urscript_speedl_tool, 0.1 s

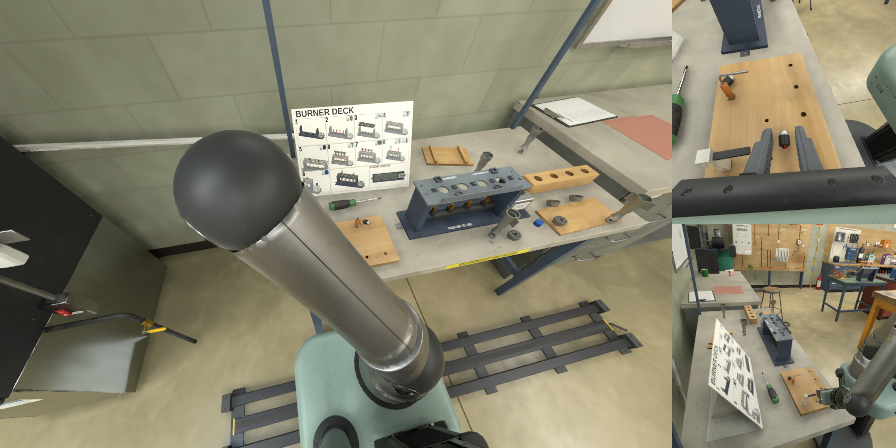R -24 571 354, 76 64 9, 12 0 -99, 26. Base. Camera 635, 0 80 60, 100 0 0

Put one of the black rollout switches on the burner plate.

speedl(in_tool([-0.068, -0.005, 0.059, 0.00, 0.00, 0.00]), a=5)
rq_move(196)
set_base([0.000, 0.000, 0.00])
